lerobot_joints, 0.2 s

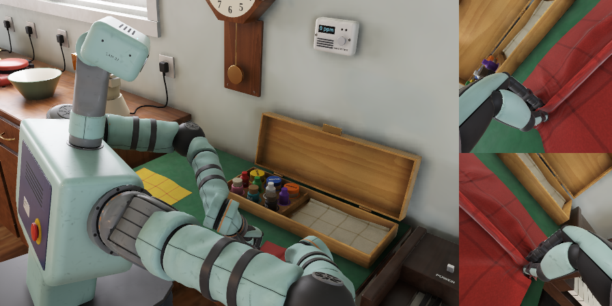R joints 56 94 -68 128 52 -45 74, 462 -306 14, 0 0 -100, 97 25 0, 0, tips 12 31 105, 18 41 105, 3 40 105. L joints 95 7 -87 97 92 -127 170, 414 -112 13, 0 0 -100, -97 -25 0, 0, tips 13 -30 104, 18 -40 105, 4 -37 104. Torso joints 155. Base. Camera -114 -783 733, 51 74 -45, 83 -56 0
{"right_j1.pos": 56.4, "right_j2.pos": 94.1, "right_j3.pos": -68.4, "right_j4.pos": 128.4, "right_j5.pos": 51.8, "right_j6.pos": -45.5, "right_j7.pos": 74.1, "right_grip.pos": 0, "right_thumb_x.pos": 12.3, "right_thumb_y.pos": 30.8, "right_thumb_z.pos": 104.9, "right_index_x.pos": 18.0, "right_index_y.pos": 40.9, "right_index_z.pos": 105.1, "right_middle_x.pos": 3.4, "right_middle_y.pos": 39.6, "right_middle_z.pos": 105.2, "left_j1.pos": 95.3, "left_j2.pos": 7.5, "left_j3.pos": -86.7, "left_j4.pos": 97.5, "left_j5.pos": 91.6, "left_j6.pos": -127.0, "left_j7.pos": 170.0, "left_grip.pos": 0, "left_thumb_x.pos": 12.8, "left_thumb_y.pos": -30.0, "left_thumb_z.pos": 103.7, "left_index_x.pos": 18.5, "left_index_y.pos": -39.8, "left_index_z.pos": 104.8, "left_middle_x.pos": 3.7, "left_middle_y.pos": -37.3, "left_middle_z.pos": 104.2, "t1.pos": 155.0, "forward.pos": 0.0, "left.pos": 0.0, "turn_left.pos": 0.0}

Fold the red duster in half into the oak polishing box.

{"right_j1.pos": 56.4, "right_j2.pos": 94.1, "right_j3.pos": -68.5, "right_j4.pos": 128.2, "right_j5.pos": 51.7, "right_j6.pos": -45.3, "right_j7.pos": 74.0, "right_grip.pos": 0, "right_thumb_x.pos": 17.3, "right_thumb_y.pos": 65.7, "right_thumb_z.pos": 85.9, "right_index_x.pos": 14.9, "right_index_y.pos": 19.3, "right_index_z.pos": 93.2, "right_middle_x.pos": 4.6, "right_middle_y.pos": 28.2, "right_middle_z.pos": 98.5, "left_j1.pos": 95.1, "left_j2.pos": 7.4, "left_j3.pos": -86.9, "left_j4.pos": 97.3, "left_j5.pos": 91.4, "left_j6.pos": -126.8, "left_j7.pos": 169.8, "left_grip.pos": 0, "left_thumb_x.pos": 16.9, "left_thumb_y.pos": -60.9, "left_thumb_z.pos": 88.4, "left_index_x.pos": 14.3, "left_index_y.pos": -18.1, "left_index_z.pos": 92.1, "left_middle_x.pos": 4.6, "left_middle_y.pos": -27.2, "left_middle_z.pos": 98.8, "t1.pos": 154.8, "forward.pos": 0.0, "left.pos": 0.0, "turn_left.pos": 0.0}
